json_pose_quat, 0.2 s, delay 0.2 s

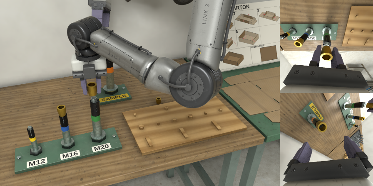R 481 0 301, -8 41 -91, -25 87 42, 94. L 355 290 211, 0 0 -100, -86 -51 0, 30. Base. Camera -68 915 672, 33 -77 -55, -92 -39 -1
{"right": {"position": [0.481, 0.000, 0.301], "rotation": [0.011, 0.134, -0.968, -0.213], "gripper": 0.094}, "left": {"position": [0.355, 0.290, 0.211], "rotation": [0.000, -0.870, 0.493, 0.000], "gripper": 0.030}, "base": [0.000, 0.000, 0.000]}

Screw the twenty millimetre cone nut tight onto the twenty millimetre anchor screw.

{"right": {"position": [0.480, -0.001, 0.301]}, "left": {"position": [0.355, 0.290, 0.209], "rotation": [-0.001, -0.979, 0.204, -0.001], "gripper": 0.021}}
